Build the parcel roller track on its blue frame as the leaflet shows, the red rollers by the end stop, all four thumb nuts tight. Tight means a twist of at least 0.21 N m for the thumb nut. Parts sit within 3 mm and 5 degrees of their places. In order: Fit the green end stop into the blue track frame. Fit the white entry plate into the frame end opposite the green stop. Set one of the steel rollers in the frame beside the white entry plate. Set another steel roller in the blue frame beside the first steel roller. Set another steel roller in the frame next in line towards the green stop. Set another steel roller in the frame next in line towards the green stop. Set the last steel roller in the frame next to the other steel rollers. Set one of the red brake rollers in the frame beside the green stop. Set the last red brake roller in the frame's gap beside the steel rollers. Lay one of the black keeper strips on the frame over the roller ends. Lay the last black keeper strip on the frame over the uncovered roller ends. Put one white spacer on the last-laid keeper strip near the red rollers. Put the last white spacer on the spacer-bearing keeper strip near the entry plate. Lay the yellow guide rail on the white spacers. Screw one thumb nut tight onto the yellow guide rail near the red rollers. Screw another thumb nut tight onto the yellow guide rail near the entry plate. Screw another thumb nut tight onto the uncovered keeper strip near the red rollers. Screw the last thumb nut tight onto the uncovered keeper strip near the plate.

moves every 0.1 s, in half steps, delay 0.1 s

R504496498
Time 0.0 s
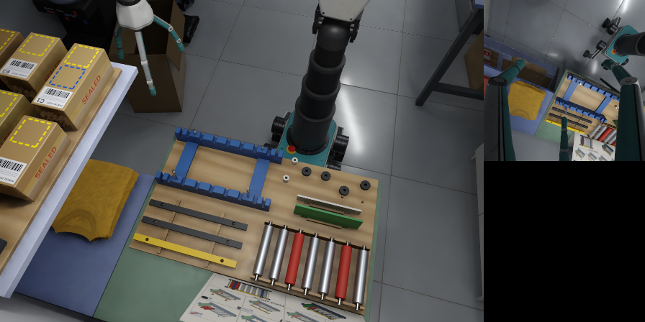C561 R433674426500600500594500465175t500404700i583548700m417548700e426615513

B501505504
B503518513
B505533522
B507543528
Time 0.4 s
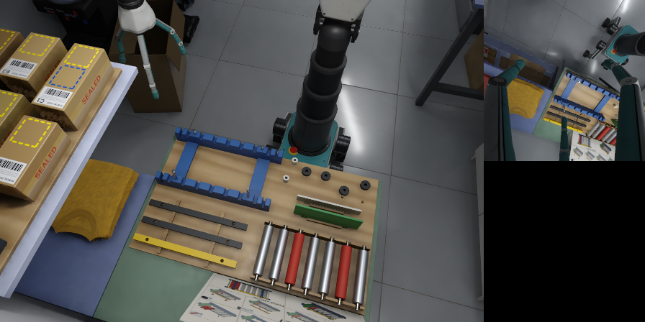C561 R436675422501600500594499467175t500404700i583548700m417548700e428616509

B507542528
R515492489 B505531521
R500498496 B502513510
R484504504
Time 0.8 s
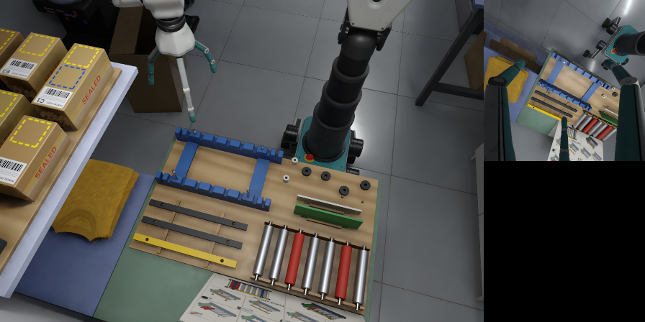C561 R460672403499600500597501474175t500404700i583548700m417548700e440618490

R474508511
R480506510
hold
hold
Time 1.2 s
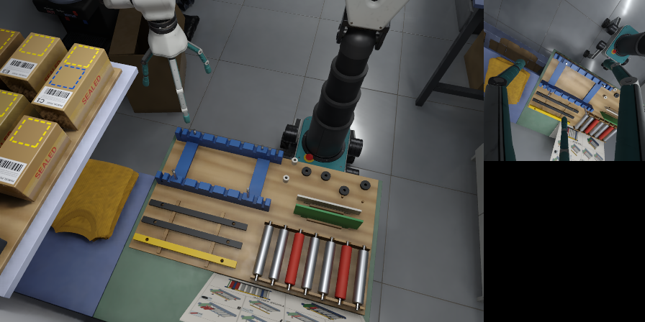C561 R454674404501600500597499474175t500404700i583548700m417548700e440615491

hold
hold
R508496499
hold
